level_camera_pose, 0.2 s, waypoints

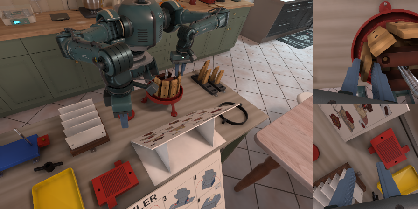R -80 390 314, 0 100 0, 21 0 -98, 36. L 147 475 708, 1 100 0, -97 1 -23, 20. Base. Camera 677, 4 71 70, 100 -6 0
R480598328500600500521500402036 L537619427501600500403501477020 B500500500

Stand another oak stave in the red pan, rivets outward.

L537615427501600500403501477020
